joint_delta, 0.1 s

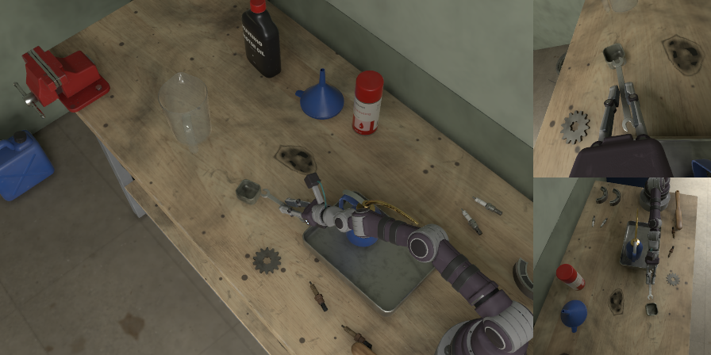R joints -38 82 27 48 6 -3 151, 323 394 60, 47 67 -57, 82 -57 1, 10. Camera -372 310 1278, 53 10 -84, 8 -99 -6

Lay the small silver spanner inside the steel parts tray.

R503485503514504501501490
